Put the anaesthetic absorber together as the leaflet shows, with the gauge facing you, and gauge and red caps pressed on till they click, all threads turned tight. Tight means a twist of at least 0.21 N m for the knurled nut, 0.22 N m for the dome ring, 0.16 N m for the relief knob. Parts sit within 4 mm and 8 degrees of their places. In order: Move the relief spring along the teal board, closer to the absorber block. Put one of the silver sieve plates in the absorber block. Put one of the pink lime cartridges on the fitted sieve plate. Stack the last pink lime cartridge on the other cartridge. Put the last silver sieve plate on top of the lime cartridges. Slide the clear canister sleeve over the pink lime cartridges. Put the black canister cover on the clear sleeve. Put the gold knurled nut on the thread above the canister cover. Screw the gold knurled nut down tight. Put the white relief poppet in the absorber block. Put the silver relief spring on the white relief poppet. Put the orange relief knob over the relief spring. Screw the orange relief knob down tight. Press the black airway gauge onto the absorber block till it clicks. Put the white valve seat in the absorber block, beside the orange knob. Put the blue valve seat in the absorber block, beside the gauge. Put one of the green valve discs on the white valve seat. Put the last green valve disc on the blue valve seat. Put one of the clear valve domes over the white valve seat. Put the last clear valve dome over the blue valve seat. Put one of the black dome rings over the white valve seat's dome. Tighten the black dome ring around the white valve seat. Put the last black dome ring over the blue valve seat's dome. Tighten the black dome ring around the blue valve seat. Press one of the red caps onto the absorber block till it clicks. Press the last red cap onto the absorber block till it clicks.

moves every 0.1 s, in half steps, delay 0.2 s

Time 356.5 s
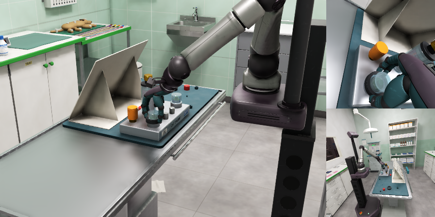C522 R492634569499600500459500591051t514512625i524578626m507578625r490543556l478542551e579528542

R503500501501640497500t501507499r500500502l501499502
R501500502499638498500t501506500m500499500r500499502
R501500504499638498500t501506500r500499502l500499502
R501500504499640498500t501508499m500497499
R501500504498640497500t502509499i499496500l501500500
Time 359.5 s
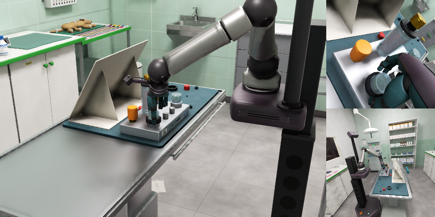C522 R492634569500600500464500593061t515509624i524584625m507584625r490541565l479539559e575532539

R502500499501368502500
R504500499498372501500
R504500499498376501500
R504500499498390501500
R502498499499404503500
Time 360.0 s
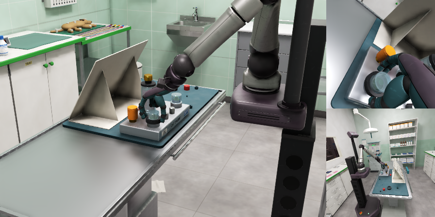C522 R492635569501600501407501536061t515509624i524584625m507584625r490541566l478539559e578517556

R502496499497414502500e449464630
R500492500497420502500
R503494501497420502500e459486601
R503494501498422501500
R504496499498418501500
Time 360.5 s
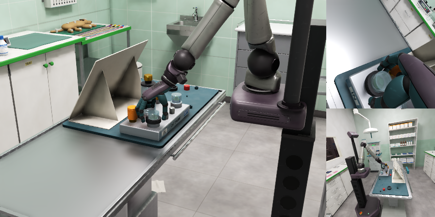C522 R492634569500600501404500473061t515509624i524584625m507584625r490541566l478539559e567510581

R504498499499406498500
R506500501499390498500e442522514
R507500503499378498500
R506500506499372498500
R506500506499370498500
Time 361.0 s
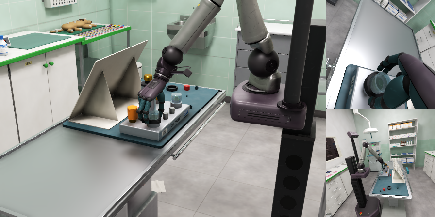C522 R492634568499600500445499417061t515509625i524584625m507584625r490541566l478539559e558513588

R504500507501376497500
R504498507501410497500
R503498505
R504498502499482498500
hold
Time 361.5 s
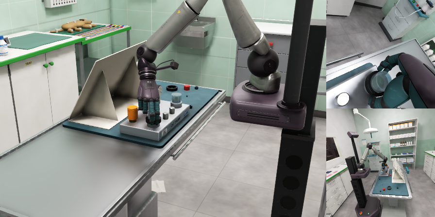C522 R492634569500600500517500401061t515509625i524584625m507584625r490541566l478539559e545520588

hold
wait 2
R503498501500502500500t500505500i500495500m500495500
R503498501500504500500
R503498501500508500500t500505500i500495500
R501498502500516500500i500499500m500499500
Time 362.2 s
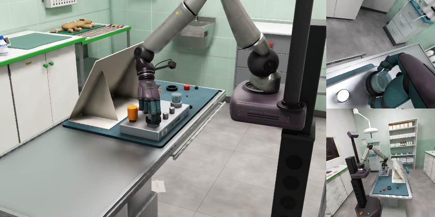C522 R492634569501600500518500402056t515511625i524582625m507582625r490541566l478539559e545520588

R501498502498552501500t501512499i499494500m500494499r500500498l501501498
R501498502499590503500t502523496i499489498m499489497r500500497
R504498502501620502500t502524495i499488498m499489497l501501497
R503498501500632500500t501522496i499488498m500489498r500500497
R501498502498632501500t501517497i499491499m500492499r500500497l501500498
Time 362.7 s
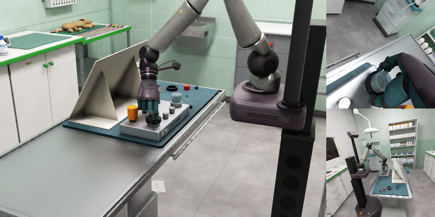C522 R492634569500600500475500403049t515515624i524579625m506579625r490541563l479540557e552516588

R501498502498628501500t501512499i499494500m500495500l500500498
R502498503500616500500t501510499i499497500m500498500r500500497l500500498e561480472
R505498504500600500500t501508500i499498500m500499500l500500498
R505498504502588499500t500506500i499499500m500499500r500501498l500501498
R505500504502584499500t500505500m500499500l500501499
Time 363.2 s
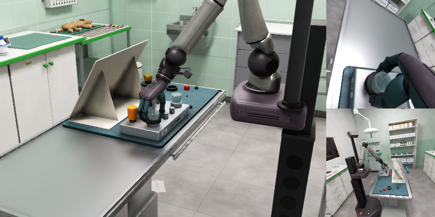C522 R492634569500600499412499452050t515513624i524578626m506578625r490541560l479540554e565510584

R504500502502584499500r500501501l500500501
R504498502501584502500r500500502l501499502
R503498501501590502500t500507499i499496499m500497499
R501498502501604502500t500508499i499495499m500496499r500500499e542548386
R501498502501620502500l500501499
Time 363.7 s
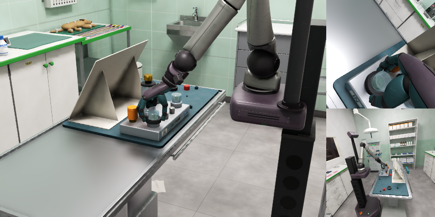C522 R492635569500600500402500519051t515514625i524580626m506579626r490541560l479540555e575514563

R501498502501632502500t500508499r500501498l500501498
R503498501501636502500r500501498
R503500501500636500500
R503500501502636499500l500501499
R501500502501636497500
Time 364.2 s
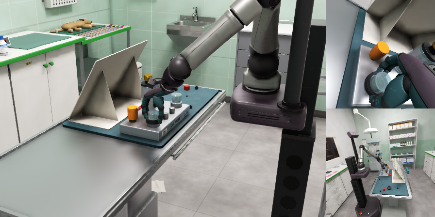C522 R492634569499600500456500590051t515513624i524579625m506578625r490542558l479541553e576527544

R501500502501636497500
R501500502499636498500t501508500i499497500m500498500
R502500503499638498500
R502500503499638498500e402558515
R501500504499638498500l500499501
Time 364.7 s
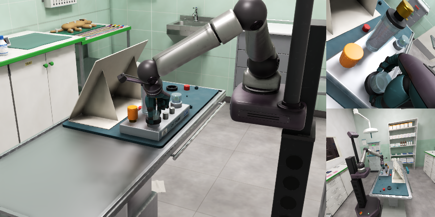C522 R493635569499600501552500586051t515513625i524579625m506579626r490542557l478542552e559541538

R501500504499636498500r500500501
R501500504499622498500
R501498504497584499500
hold
Rt502507499i500497500l501500500
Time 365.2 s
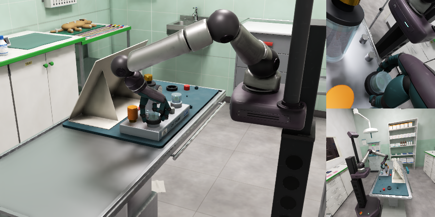C522 R493635569500600501599499513051t514513625i523579625m506578626r490542558l478541553e544548544

hold
hold
hold
R502498503500500500500
Rt501504500i500498500m500498499
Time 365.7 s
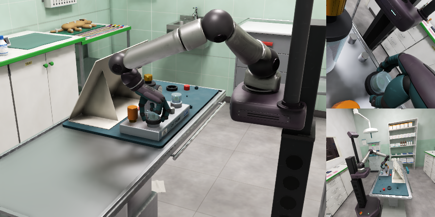C522 R492635569500600500600500506051t514513624i524579626m506579626r490542558l479541553e543547545

R502500503500498500500t500501500i500499500m500499500
R502500503500484500500t500498500i500502500m500501500
R502500503500446500500t500496500i500504500m500504500e523504477
R503498501500408500500t501496500i500505500m500505500
R503498501500382500500
R502496499500372500500t501499500r500500502l500499502
R503498501501368502500r500500503l500500503
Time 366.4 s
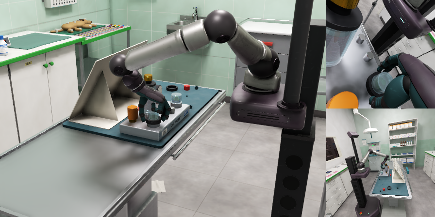C522 R492635569500600500588500547060t514509624i524584626m506584626r490542558l479541553e548547541

R503498501501366502500r500498506l500499503
R504498499501366502500t500501500l500500503
R503496501503366501500
R502496499503368501500r500500502l500500502
R502498499503368501500
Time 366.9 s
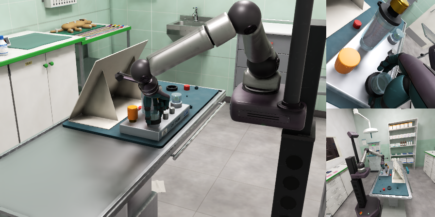C522 R492635569500600500513500599061t515509624i524584626m506584626r490540565l478540557e567536538

R503500498501368502500
R504500499500366500500
R504500499500366500500l501499501
R504500499498370501500
R506500498498380501500
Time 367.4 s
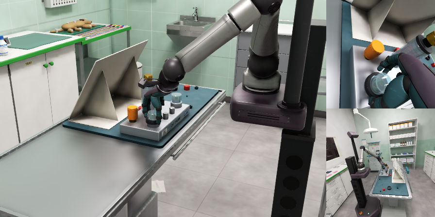C522 R492635569500600501433500574061t515509624i524584626m506584626r490540566l478540559e578522549

R504498499498388501500
R503498501498396501500e449454625
R500496500498402504500
R503494498497406502500e451478611
R503494498498402501500
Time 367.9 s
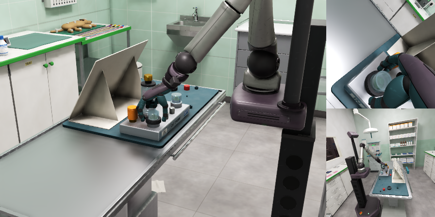C522 R492635569500600501400500493060t515509624i524584626m506584626r490540566l479539559e570512571

R504496499497396499500e451502564
R506498501497386499500
R507500503499378498500
R508500504501372497500
R507500507501370497500
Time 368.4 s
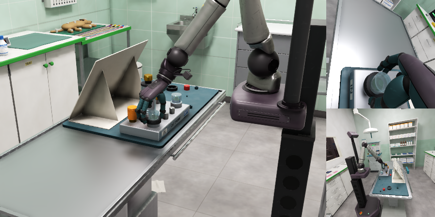C522 R492634568499600500427499431061t515509624i524584626m506584626r490540566l479539559e560512584

R507500507501368497500
R504500507499368498500e422554487
R503498505498388497500e435550481
R503498505498428497500
R505498504501466497500
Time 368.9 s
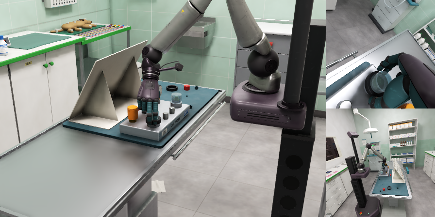C522 R492635569499600500521500402060t515509624i524584626m506584626r490540566l479539559e545521583

hold
hold
hold
R500500500500502500500t500505500i500496500m500495500
R500498500500504500500
